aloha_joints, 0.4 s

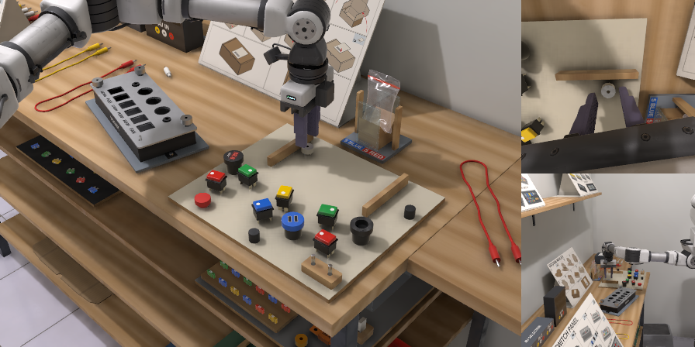R joints -24 97 96 87 83 85 19, 778 -189 51, 0 1 -100, 99 16 0, 33. Torso joints 633. Base. Camera -36 -823 736, 59 54 -60, 66 -75 -4
[-0.413, 1.692, 1.671, 1.514, 1.443, 1.485, 0.324, 0.30, 0.633, 0.000, 0.000, 0.000]

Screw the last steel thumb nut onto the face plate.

[-0.410, 1.663, 1.699, 1.516, 1.472, 1.454, 0.320, 0.30, 0.633, 0.000, 0.000, 0.000]
